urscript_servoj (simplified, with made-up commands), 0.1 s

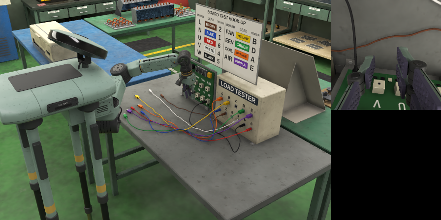R joints -57 104 75 94 -97 -96 -49, 779 76 969, 20 3 -98, -16 99 0, 30. Torso joints 599. Base. Camera -328 -1395 1900, 47 74 -49, 84 -54 -2
servoj([-0.9898, 1.8229, 1.3105, 1.6394, -1.6882, -1.6676, -0.8486])
rq_move(191)
set_torso([0.599])
set_base([0.000, 0.000, 0.0000])

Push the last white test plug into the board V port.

servoj([-1.0923, 1.8201, 1.3181, 1.6367, -1.6795, -1.6808, -0.9402])
